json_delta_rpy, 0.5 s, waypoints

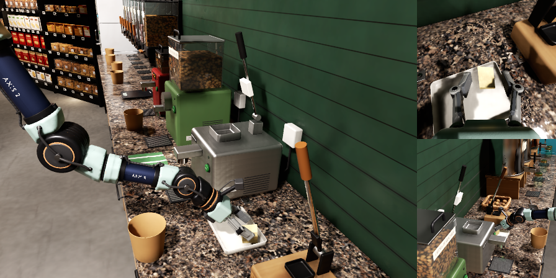R 577 -143 49, 73 -25 -64, -32 -95 0, 62. Camera 220 -753 644, 32 85 -42, 94 -34 3

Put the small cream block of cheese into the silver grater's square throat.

{"arm": {"position": {"x": 6.3, "y": -2.2, "z": -14.9}, "rotation": {"roll": 0.0, "pitch": 0.1, "yaw": 0.3}}}
